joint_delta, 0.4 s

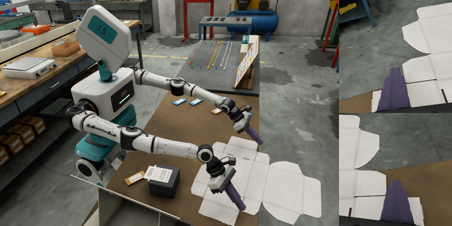R joints 89 11 -103 25 -101 48 -144, 815 -264 853, 63 -14 -76, -22 -98 0, 0. L joints 86 1 -101 16 -94 39 -161, 835 160 855, 71 -3 -71, -5 -100 -1, 0. Torso joints 271. Base. Camera 842 -924 1700, -36 76 -54, 92 40 -5

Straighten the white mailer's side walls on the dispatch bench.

R487500459533444477619500 L492535459583451462597500 B500500500
